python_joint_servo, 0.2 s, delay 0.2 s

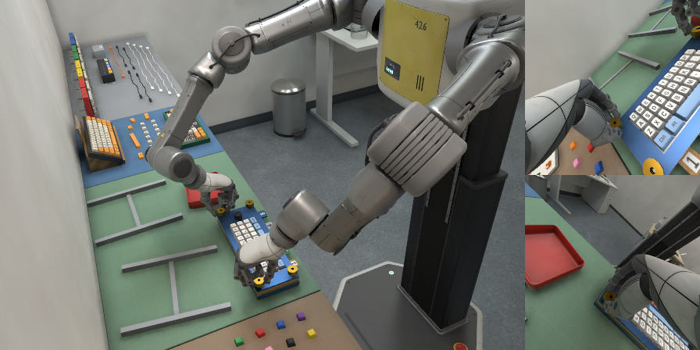R joints 80 23 -123 45 -45 86 12, 595 -152 58, 0 1 -100, -98 -19 0, 17, tips 16 33 134, 26 66 135, 6 67 135, -11 47 60. L joints 82 46 -130 106 2 -38 125, 600 134 59, 0 -2 -100, -95 32 0, 17, tips 15 -30 134, 26 -63 135, 7 -64 135, -11 -46 60. Torso joints 846. Base. Camera 826 829 854, -29 -77 -57, -92 39 -7
right.servo_j([1.397, 0.410, -2.144, 0.792, -0.778, 1.493, 0.203])
right.gripper.move(0.017)
right.move_thumb(0.016, 0.033, 0.134)
right.move_index(0.026, 0.066, 0.135)
right.move_middle(0.006, 0.067, 0.135)
right.move_ring(-0.011, 0.047, 0.060)
left.servo_j([1.429, 0.796, -2.272, 1.847, 0.028, -0.664, 2.179])
left.gripper.move(0.017)
left.move_thumb(0.015, -0.030, 0.134)
left.move_index(0.026, -0.063, 0.135)
left.move_middle(0.007, -0.064, 0.135)
left.move_ring(-0.011, -0.046, 0.060)
torso.move(0.846)
base.move(0.000, 0.000, 0.000)

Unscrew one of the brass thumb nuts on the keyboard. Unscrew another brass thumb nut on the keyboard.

right.servo_j([1.530, 0.338, -2.207, 1.032, -1.215, 1.406, -0.260])
right.gripper.move(0.002)
right.move_thumb(0.016, 0.047, 0.130)
right.move_index(0.024, 0.059, 0.133)
right.move_middle(0.007, 0.062, 0.133)
right.move_ring(-0.011, 0.046, 0.060)
left.servo_j([1.343, 0.643, -2.021, 1.910, 0.642, -1.377, 2.541])
left.gripper.move(0.002)
left.move_thumb(0.015, -0.045, 0.130)
left.move_index(0.024, -0.056, 0.133)
left.move_middle(0.007, -0.061, 0.133)
left.move_ring(-0.011, -0.046, 0.061)
torso.move(0.844)
